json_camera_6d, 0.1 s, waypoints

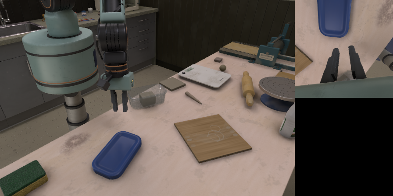R -84 47 663, 4 93 36, -98 -4 20, 20. Camera 479, -1 -85 -53
{"arm": {"position": [-0.084, 0.047, 0.663], "rotation": [-0.198, 0.365, -0.910, -0.979, -0.038, 0.198], "gripper": 0.020}}

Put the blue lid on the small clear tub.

{"arm": {"position": [-0.112, 0.082, 0.619], "rotation": [-0.396, 0.508, -0.764, -0.917, -0.190, 0.349], "gripper": 0.020}}
